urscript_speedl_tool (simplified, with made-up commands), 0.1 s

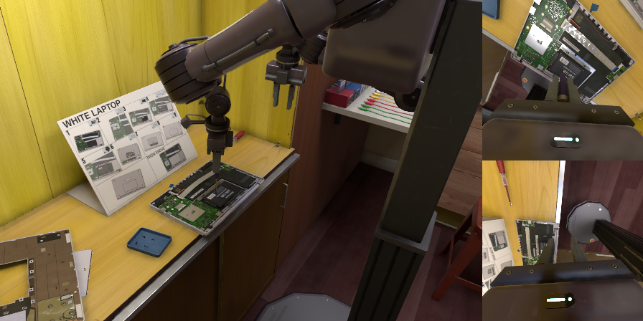R 149 454 1049, 0 100 1, 92 0 -38, 32. L -42 608 920, 0 100 0, 3 0 100, 15. Base. Camera 1501, 3 54 84, 100 -5 0

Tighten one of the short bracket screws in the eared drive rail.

right: speedl(in_tool([0.000, 0.000, 0.000, 0.00, 0.00, 0.00]), a=5)
right: rq_move(181)
left: speedl(in_tool([-0.026, -0.022, -0.001, -0.01, -0.02, -1.84]), a=5)
left: rq_move(255)
set_base([0.000, 0.000, 0.00])
